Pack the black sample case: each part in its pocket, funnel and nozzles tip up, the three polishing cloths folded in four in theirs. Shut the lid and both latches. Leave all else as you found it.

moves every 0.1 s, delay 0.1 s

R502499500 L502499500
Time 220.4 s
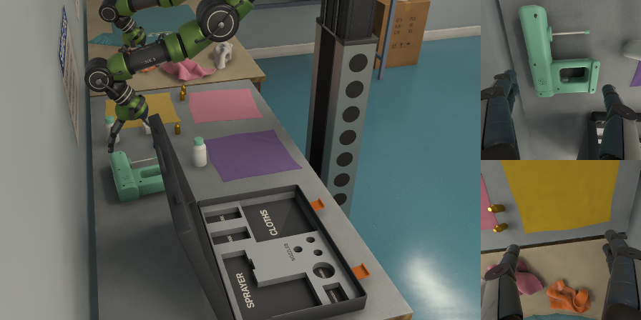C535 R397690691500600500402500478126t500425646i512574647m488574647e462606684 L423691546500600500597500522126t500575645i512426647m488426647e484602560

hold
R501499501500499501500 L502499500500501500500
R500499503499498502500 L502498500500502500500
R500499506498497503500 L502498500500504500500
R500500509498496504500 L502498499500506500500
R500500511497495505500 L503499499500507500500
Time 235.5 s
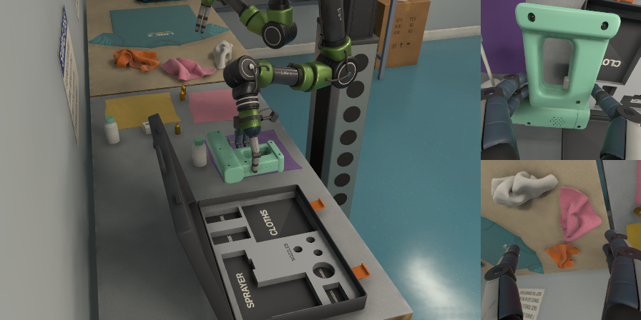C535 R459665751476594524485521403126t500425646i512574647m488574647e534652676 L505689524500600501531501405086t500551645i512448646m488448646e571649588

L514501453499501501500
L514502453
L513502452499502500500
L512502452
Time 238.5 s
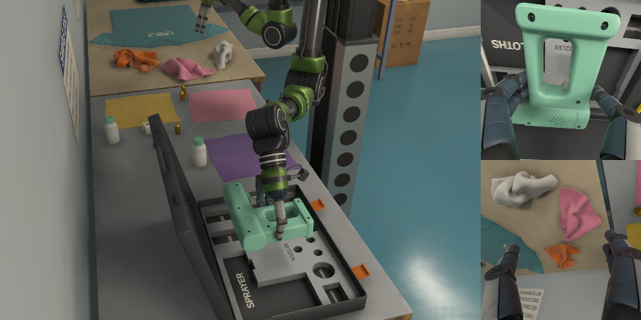C535 R458664751476594524485521403126t500425646i512574647m488574647e534652676 L518693464499600500527500404086t500551645i512448646m488448646e544651561

L501500487
L501502481
L501502475
L501503469
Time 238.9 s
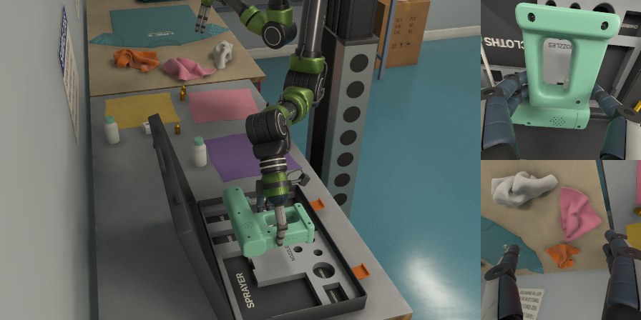C535 R458664751476594524485521403126t500425646i512574647m488574647e534652676 L518694459499600500527500404086t500551645i512448646m488448646e543651557

L501503465500501501500
L501504464
L501504464
L502504465499500501500
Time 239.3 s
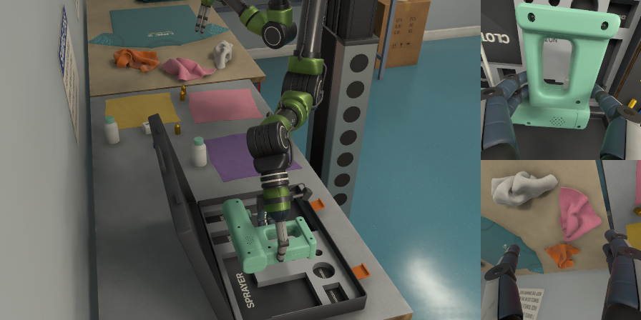C535 R458664751476594524485521403126t500425646i512574647m488574647e534652676 L518695448499600501526501404086t500551645i512448646m488448646e541648548

L502505466
L502507470
L502508473500500501500
L502509478
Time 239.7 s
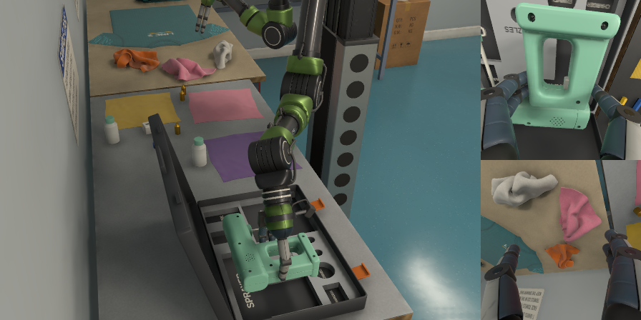C535 R459664751476594524485521403126t500425646i512574647m488574647e534652676 L518698438498600500526501404086t500551645i512448646m488448646e539645538

L503509482
L503509487
L502507490499500501500
L502506495
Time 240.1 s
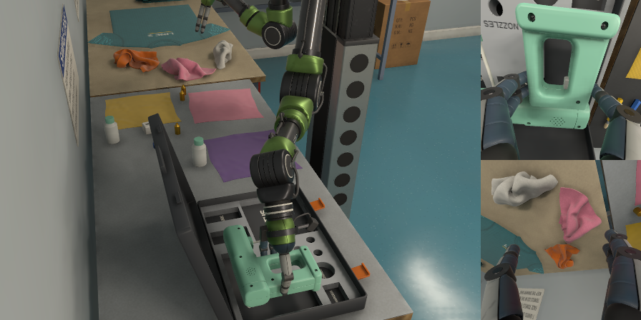C535 R459664751476594524485521403126t500425646i512574647m488574647e534652676 L519702431498600501526501404086t500551645i512448646m488448646e538642532

L502503497
hold
L501499500
hold
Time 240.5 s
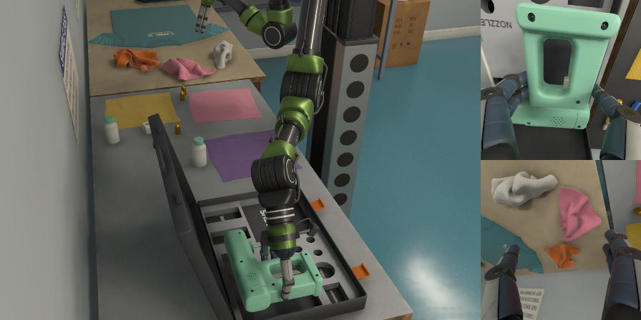C535 R459664751476594524485521403126t500425646i512574647m488574647e534652676 L519703430497600500527501404086t500551645i512448646m488448646e538641531

hold
L501499501
L501500501
L501502500
L501504500
L501507500
